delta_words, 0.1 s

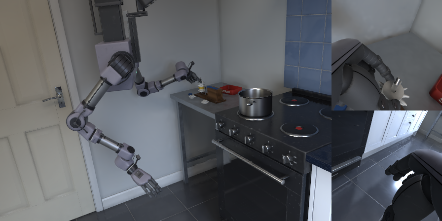R -164 879 1265, 31 95 10, 68 -15 -72, 96, tips 15 -12 123, 26 105 124, 5 106 125, -16 106 122, -40 102 103. L 211 514 2066, 71 71 -3, 7 -12 -99, 16, tips 15 -23 124, 22 -64 126, 5 -44 71, -11 -40 62, -27 -37 57. Camera 1476, -3 33 94, 99 10 0

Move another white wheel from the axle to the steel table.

R right 0 tipaway 0 L up 13 close 15t502486497i499515495m500500498r500500498l500500498
